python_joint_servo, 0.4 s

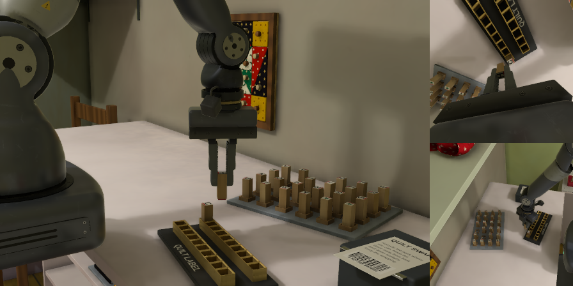R joints 5 34 114 1 32 -67, 393 -25 105, 1 1 -100, -88 48 0, 15. Torso joints 580. Base. Camera -77 -730 351, 53 82 -21, 84 -54 1
arm.servo_j([0.081, 0.593, 1.988, 0.012, 0.553, -1.161])
arm.gripper.move(0.015)
torso.move(0.580)
base.move(0.000, 0.000, 0.000)

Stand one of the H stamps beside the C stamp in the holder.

arm.servo_j([0.116, 0.571, 2.066, 0.010, 0.503, -1.491])
arm.gripper.move(0.000)
